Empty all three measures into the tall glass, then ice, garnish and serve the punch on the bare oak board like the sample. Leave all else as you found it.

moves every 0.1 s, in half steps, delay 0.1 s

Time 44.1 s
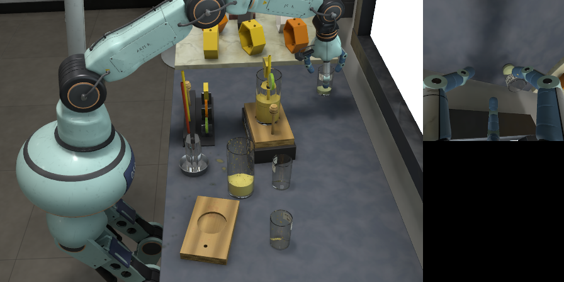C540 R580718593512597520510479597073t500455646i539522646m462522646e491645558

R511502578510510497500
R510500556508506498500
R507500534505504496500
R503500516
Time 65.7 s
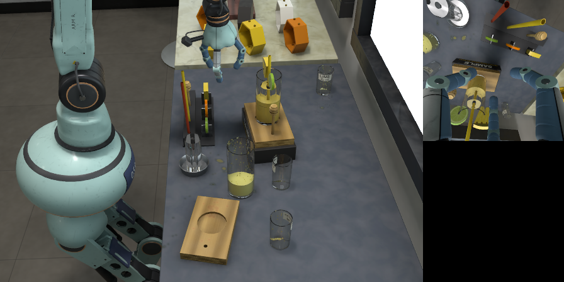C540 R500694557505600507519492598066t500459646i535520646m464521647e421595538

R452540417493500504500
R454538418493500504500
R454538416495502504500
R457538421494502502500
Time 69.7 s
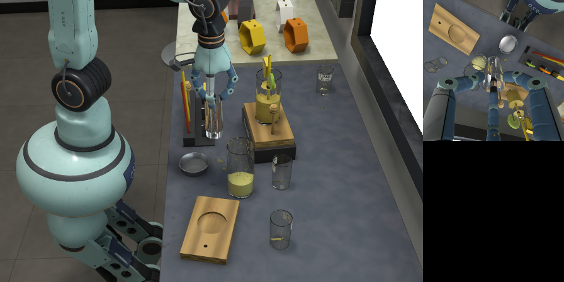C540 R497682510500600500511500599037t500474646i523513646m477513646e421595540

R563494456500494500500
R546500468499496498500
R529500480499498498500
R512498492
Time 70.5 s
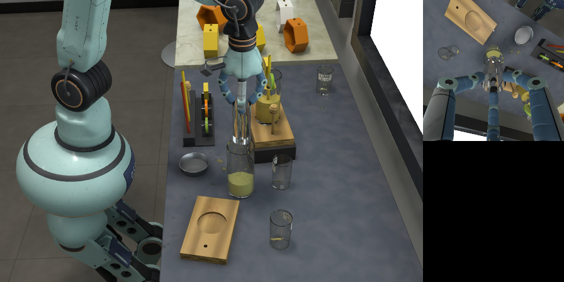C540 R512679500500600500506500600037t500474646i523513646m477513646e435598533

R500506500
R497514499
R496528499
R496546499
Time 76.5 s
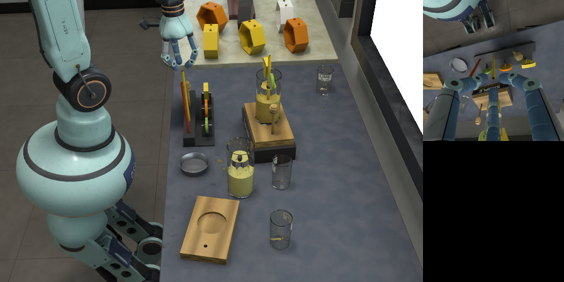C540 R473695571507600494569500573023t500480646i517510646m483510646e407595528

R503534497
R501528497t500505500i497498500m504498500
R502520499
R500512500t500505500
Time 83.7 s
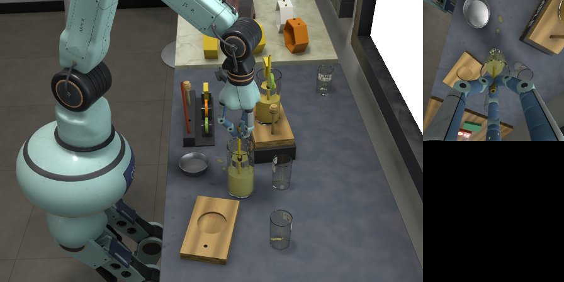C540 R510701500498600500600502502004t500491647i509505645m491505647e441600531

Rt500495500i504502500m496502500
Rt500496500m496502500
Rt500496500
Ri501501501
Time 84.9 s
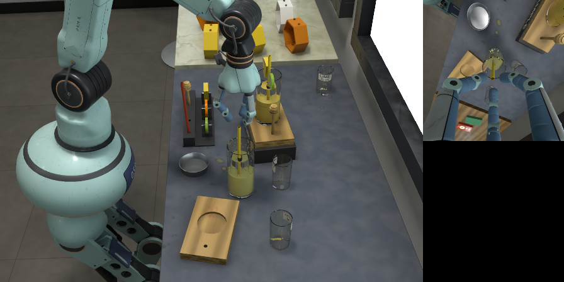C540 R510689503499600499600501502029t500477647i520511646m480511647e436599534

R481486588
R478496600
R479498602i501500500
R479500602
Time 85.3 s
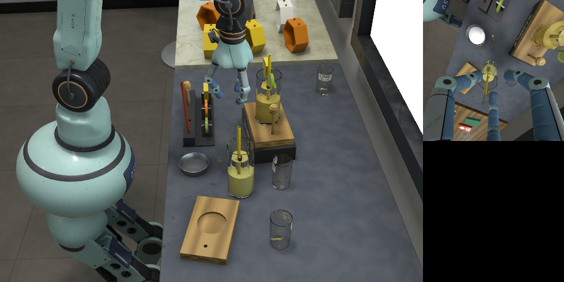C540 R506685521499600499600501502044t500470647i525515646m474515647e427596538

R479502604
R479508602
R478518600
R479534595
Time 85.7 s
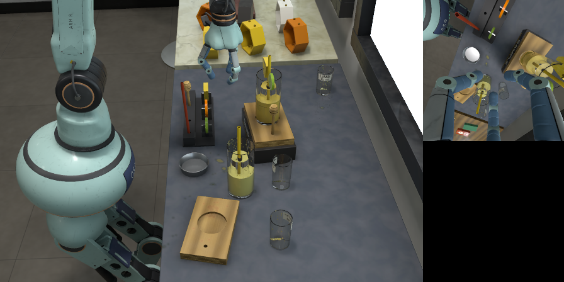C540 R502686543499600499600501502044t500470647i526515646m474515647e421595539

R480546593502500499500
R481556590
R481562588502502499500
R483564588
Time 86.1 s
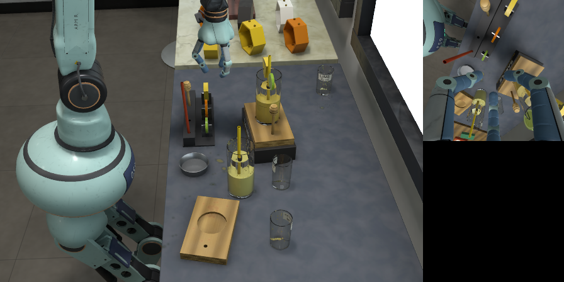C540 R497695563499600499600501502044t500470647i526515646m474515647e424596539

R483564588502500499500
R481564588
R480564587
R483558577
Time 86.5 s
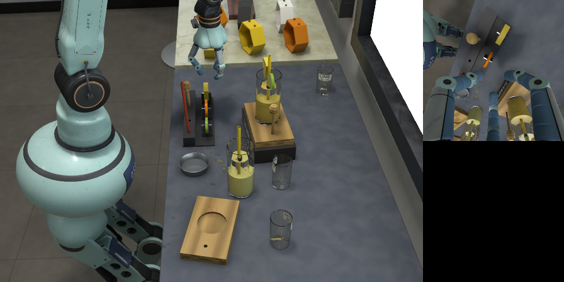C540 R493708582500600499600500501044t500470647i526515646m474515647e433598545

R486552568
R489538550
R494522532
R496510514
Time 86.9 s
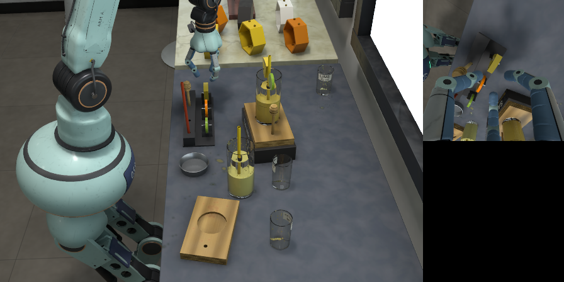C540 R490719597500600499600500501044t500470647i526515646m474515647e441601553

R499504504
hold
hold
R500506500
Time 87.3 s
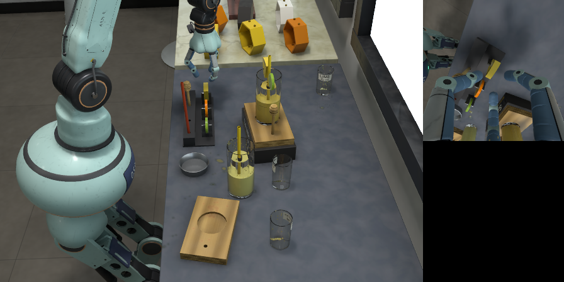C540 R490720599500600500600500501044t500470647i526515646m474515647e442602555

R501514502
R503522501
R501528502
R501534502
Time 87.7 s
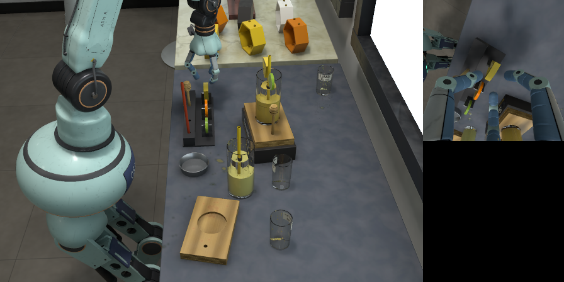C540 R490723599500600500600500501044t500470647i526515646m474515647e444603556

R501536502
R501532502
R500526500t500506500i495497500m505497500
R499518498t500512500i490494500m510494500
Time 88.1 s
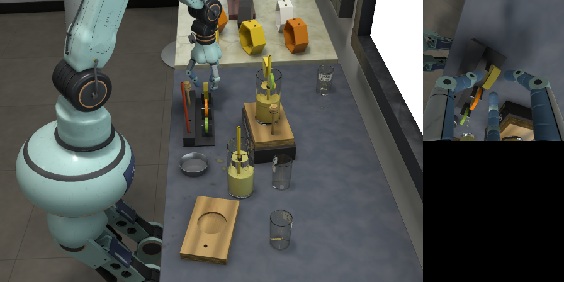C540 R490731600500600500600500501044t500470647i526515646m474515647e448605559

R500512500t500512500m510494500
Rt500501500i498499500m502499500
R500500500t500505498i494497497m507496497
Rt500510496i488493495m512493494
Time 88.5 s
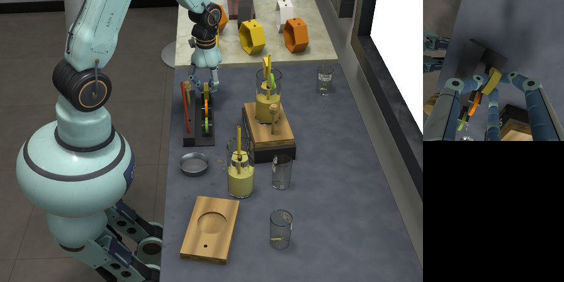C540 R490733600500600500600500501024t500481647i518510647m482510647e449606561

Rt500515494i483490492m518490491
Rm514491493
Rm512492493
hold
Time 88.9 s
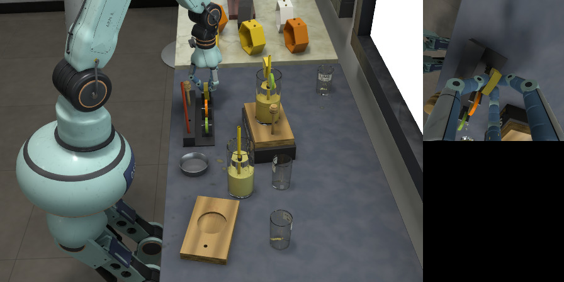C540 R490733600500600500600500501014t500483646i512508644m489508644e449606560

hold
R500492500
R500482500
R500466500
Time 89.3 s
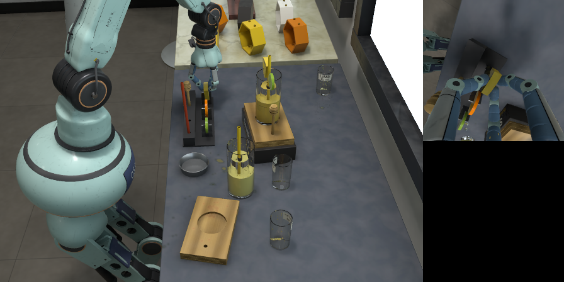C540 R490733600500600500600500501013t500483646i511508644m489508644e449606560

R501452497
R504446486
R509446470500502500500
R516454446500504500500
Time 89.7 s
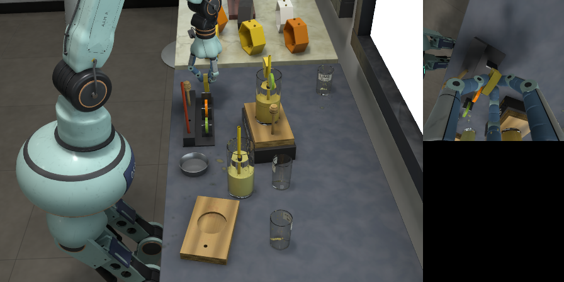C540 R490723598500600500600500501013t500483646i511508644m489508644e444603556

R520462426500506500500
R523468410498506501500
R526472401498506501500
R530474398500506500500
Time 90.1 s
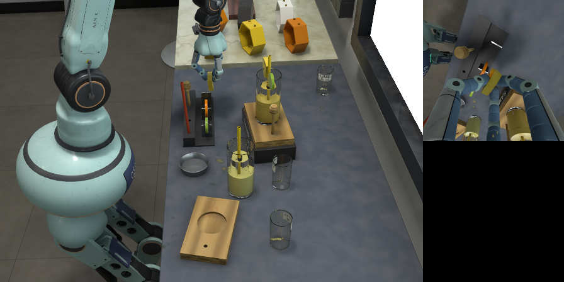C540 R494714583500600501600500497013t500483646i511508644m489508644e437599547

R530474398500508500500
R528476398497508499500
R528476398497506499500
R528474398497506499500
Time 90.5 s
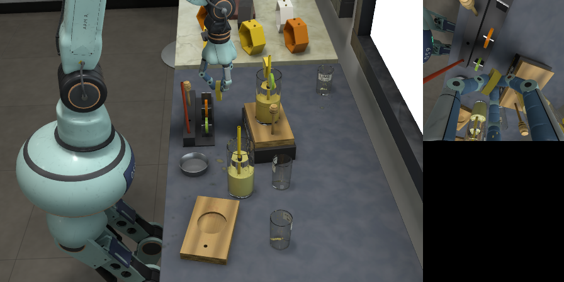C540 R500709561500600501600500492013t500483646i511508644m489508644e432597541

R528474398498508501500
R530474398498508501500
R529476396498506501500
R529476396497506499500
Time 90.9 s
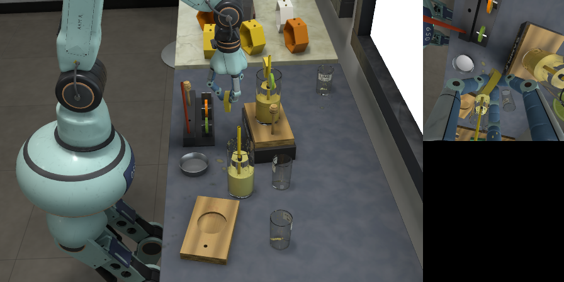C540 R506703539500600501599500487013t500483646i511508644m489508644e432597539

R528476398497508499500
R526478407498506501500
R524482419498506501500
R517488442
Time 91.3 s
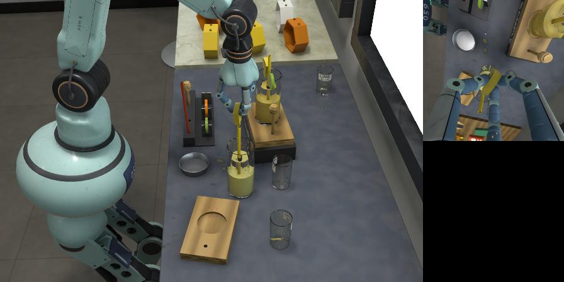C540 R512697517500600501598500482013t500483646i511508644m489508644e437599536

R510492465
R503496484
hold
hold
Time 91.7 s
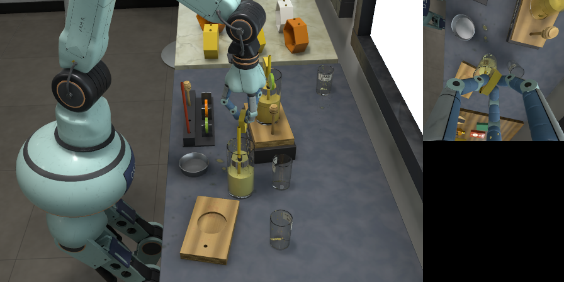C540 R514695508500600500598500480013t500483646i511508644m489508644e440600533

hold
R500504500498502501500
R502508499499502503500
R503514501499502504500
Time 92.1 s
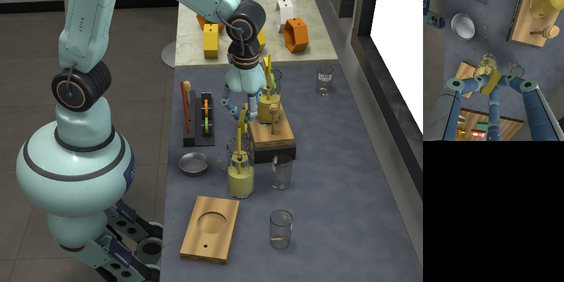C540 R514695508500600500598500480013t500483646i511508644m489508644e440600533

R502518499499502504500
R500522500
R500522500501502502500
R500520500
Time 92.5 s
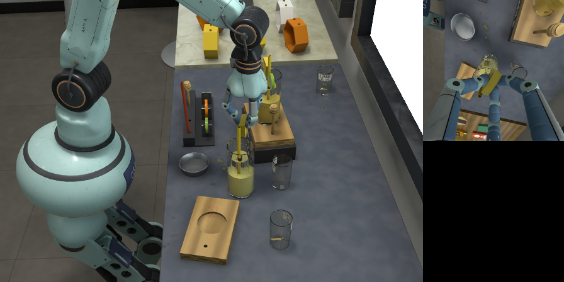C540 R515699508497600499598503479013t500483646i511508644m489508644e443601533

R500518500
R500518500
R500518500
R500520500
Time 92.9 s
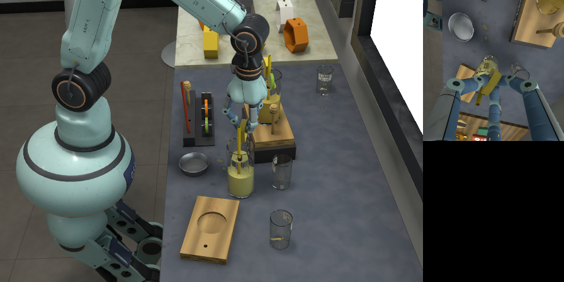C540 R515703508497600500597503478013t500484646i511508644m490508644e445602532

R500520500
R500518500
R500516500
R500512500
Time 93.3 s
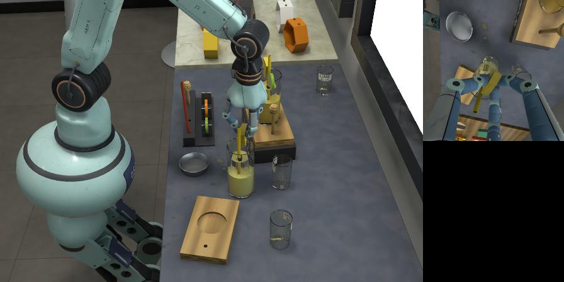C540 R515706508497600500597503478013t500484646i511508644m490508644e446602532

hold
hold
hold
Rt500506497i495496497m505496497
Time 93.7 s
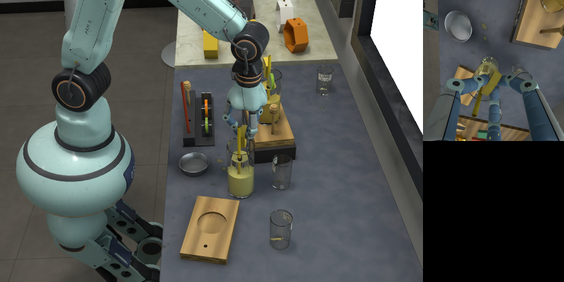C540 R515708508497600500597503478013t500484646i511508644m490508644e446602531

Rt500499500i499500500m501500500
Rt500498500i502501500m498501500
Rt500496500i504502500m496502500
hold
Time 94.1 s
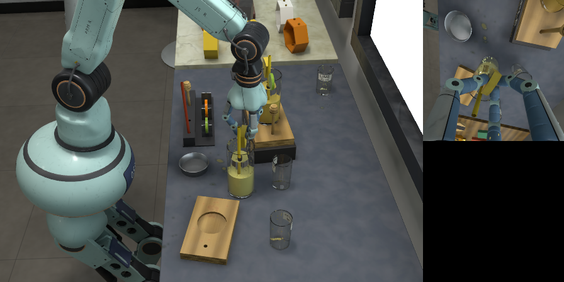C540 R515708508497600500598503478015t500482646i511509644m489509644e446602531

Rt500497500
Rt500499500
Rt500499500i503501501m498501501
R500496500t500499501i504501502m496501502
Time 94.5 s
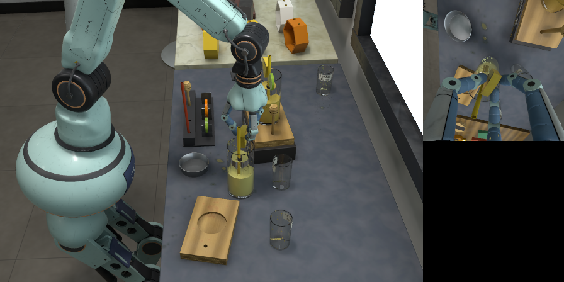C540 R515708508497600500598503478022t500478646i515510644m486510644e447603531

R500490500t500498501i505501502m495501502
R500476500t500494501i507503502m492503502
R500460500i506503501
R496456508503502501500t500498500i503501500m497501501
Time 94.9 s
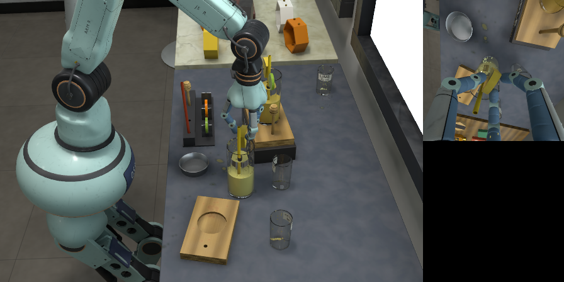C540 R515705508497600500598503478030t500476647i520512646m481512646e445602532

R491464518503508501500
R483482531505516503500
R474504549509522503500
R469522559512528504500
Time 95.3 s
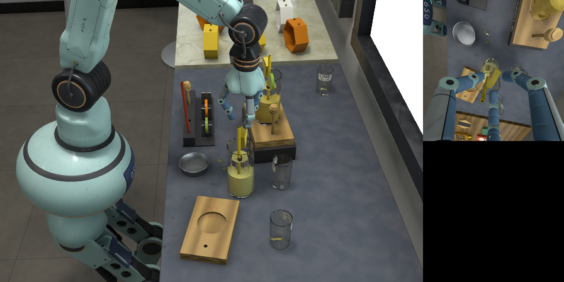C540 R513698512496600502596505472036t500474647i523513646m478513647e441600534

R464532564513530506500
R462538569513532506500
R462538569514532504500
R462538569514532504500
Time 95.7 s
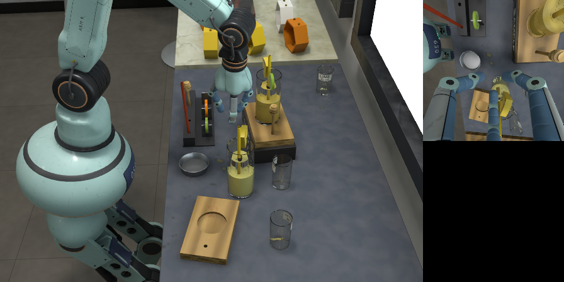C540 R505705526494599512587511452036t500474647i523513646m478513647e437599536

R462538569515534506500
R462538569515534506500
R462538569514532504500
R462536565512530504500
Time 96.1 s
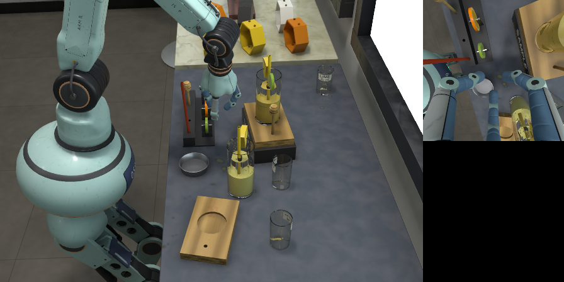C540 R497713542495597524572520433036t500474647i523513646m478513647e434598537

R466532557512528504500
R474526544509522503500
R484516528507514502500
R490508516504508501500
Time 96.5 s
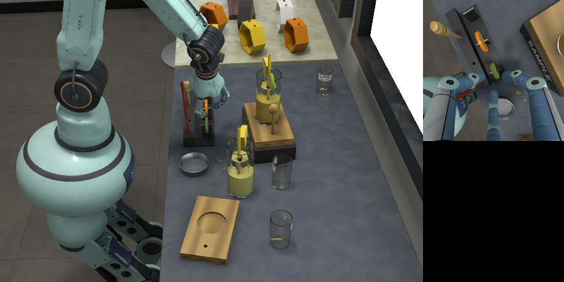C540 R490720555498595532556528422036t500474647i523513646m478513647e433598538

hold
hold
R500500500
hold
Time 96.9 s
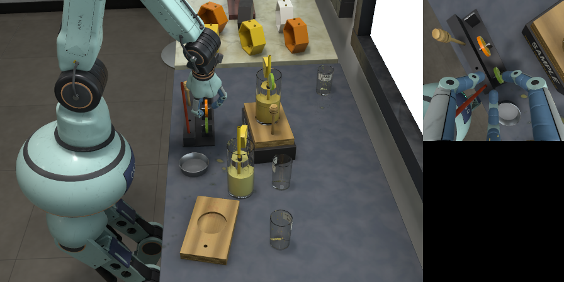C540 R488721557499594534553529421036t500474647i523513646m478513647e433598538

R500502500
R499506498
R501514496500502500500
R500522494
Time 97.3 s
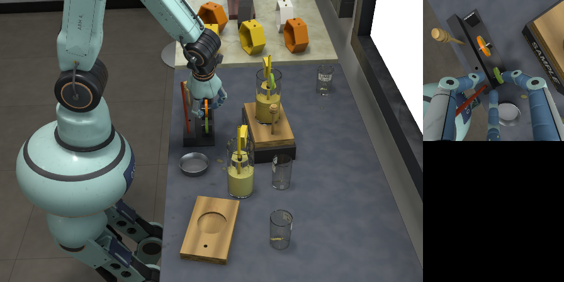C540 R488722557499594534553529421036t500474647i523513646m478513647e434598538

R500528494500502500500
R499534496500502500500
R499536498
R500534500
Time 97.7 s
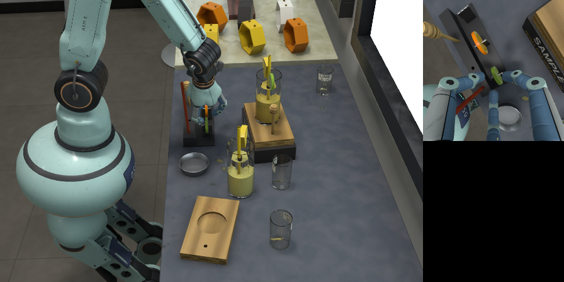C540 R488728556499594534552530420036t500474647i523513646m478513647e439599538

R500528500t500512500i490495500m511494500
R500518500
R500508500t500512500i490494500m510494500
Ri496497500
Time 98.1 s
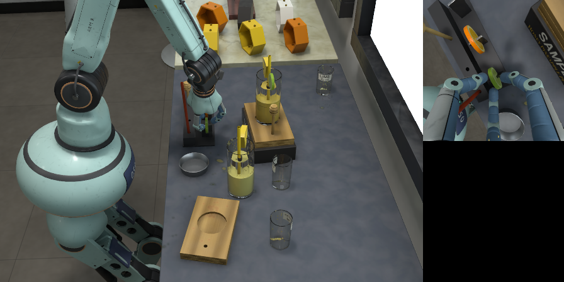C540 R489734556499594534552530420021t500482647i517510647m484509647e445602537

Rt500501500i499499500m502499499
R500500500t500505498i493496497m508495496
Rt500509495i488493493m512493492
hold
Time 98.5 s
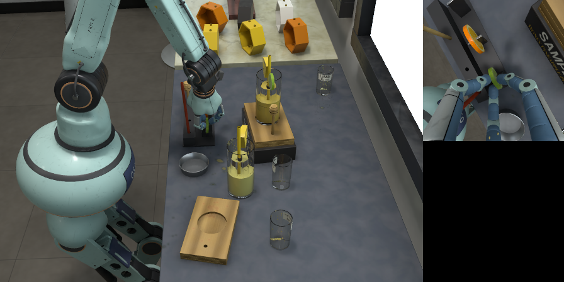C540 R489734556499594534552530420010t500487647i513507647m489506646e445602537

Rt500506497i491495495m509496495
Ri492496496m508498497
Rt500506497i490495495m509497496
R500496500
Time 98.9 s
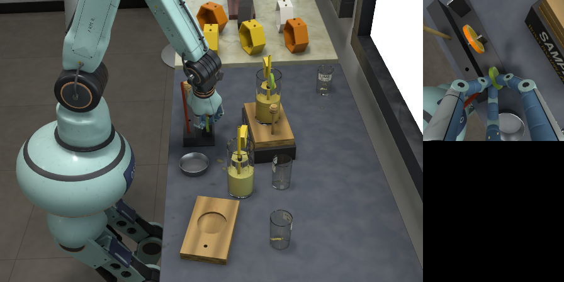C540 R488734556499594534552530420006t500490645i511506646m491504645e445602537

R500488500t500505497i491495495m509497495
R500474500t500505498i492496496m508498496
R500458500t500504498
R498446494
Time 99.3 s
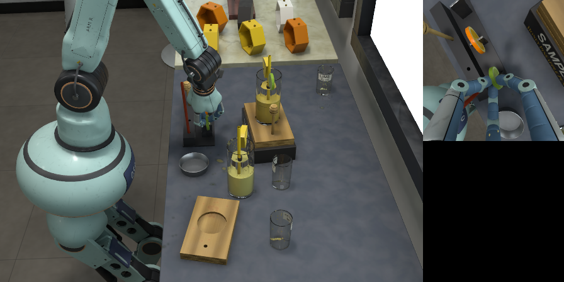C540 R489731556499594534552529420005t500490645i511506646m492504645e442600538

R494440483500502500500m507499497
R488438464t500504498i493496496
R481442441501504502500
R476446426501506502500t500503498
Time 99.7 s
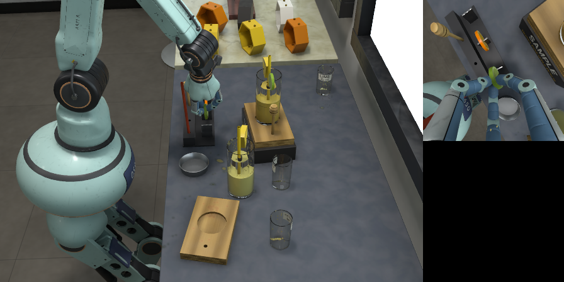C540 R487719551500594534551529419006t500490645i511506646m492505645e429597538

R473448418500506500500
R469448413500508500500i492496496
R468448409500508500500t500505498i491496495m508498496
R475452409498506501500i489495494m509497495
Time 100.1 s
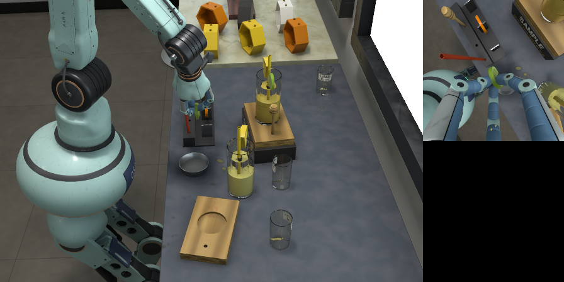C540 R481707534502594535547530417006t500489645i512506646m492505645e418595541

R481460409499506503500t500506498m510497495
R493470408499506503500
R509480406499506503500t500505498i490495495m509497496
R530492412498508501500t500504498i491496495m508498496
